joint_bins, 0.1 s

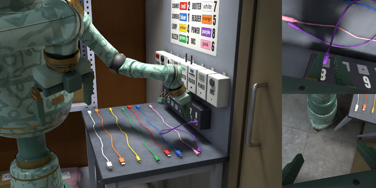R joints 75 59 -69 114 -114 116 -142, 358 -233 1165, -24 26 -93, 39 91 16, 110. L joints 23 37 -27 88 53 -99 91, 486 389 928, 27 24 -93, -65 76 1, 23. Torso joints 481. Base. Camera 766 -740 1394, -38 88 -30, 92 39 -2

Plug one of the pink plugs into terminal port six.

128 128 128 128 128 128 128 255 115 133 135 143 129 119 149 52 128 128 128 128
